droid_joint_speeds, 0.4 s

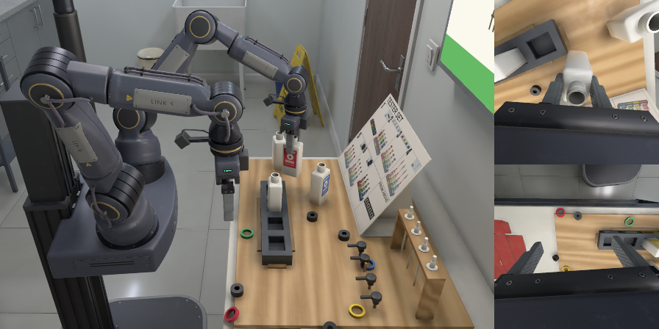R joints 19 -9 15 107 -18 80 -2, 320 -310 311, 0 0 -100, 0 100 0, 110. L joints -12 42 -1 78 -21 65 -12, 548 138 167, 0 0 -100, 54 84 0, 39. Torso joints 539. Base. Camera 292 -1119 907, 7 84 -53, 100 -9 0

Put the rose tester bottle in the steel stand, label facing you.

[0.00, 0.00, 0.00, 0.00, 0.00, 0.00, 0.00, 0.00, 0.02, -0.11, 0.32, 0.35, -0.24, -0.10, -1.04, 0.76, 0.000, 0.000, 0.000, 0.000]
